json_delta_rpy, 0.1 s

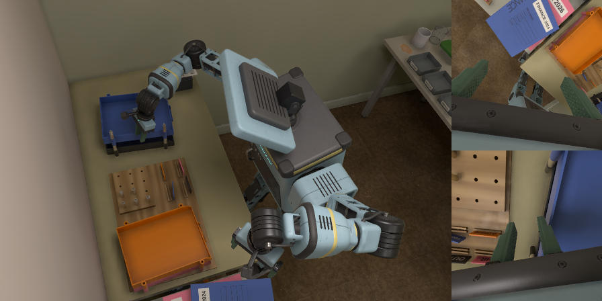R 451 -400 160, 25 5 -97, 18 -98 0, 32. L 358 371 569, 1 0 -100, 45 -89 1, 110. Base. Camera 649 627 1611, -29 -47 -83, -91 42 8

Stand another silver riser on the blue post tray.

{"right": {"position": {"x": 11.1, "y": 20.4, "z": -3.9}, "rotation": {"roll": 0.4, "pitch": -1.2, "yaw": 1.1}}}
